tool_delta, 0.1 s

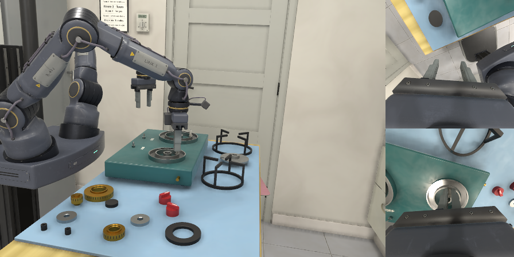R -36 305 964, 0 100 0, 18 0 -98, 7. L -214 244 1390, 0 100 0, -64 0 -77, 54. Base. Camera 1274, 1 24 97, 100 -5 0

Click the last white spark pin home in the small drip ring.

R500500508500500500493 L500500500
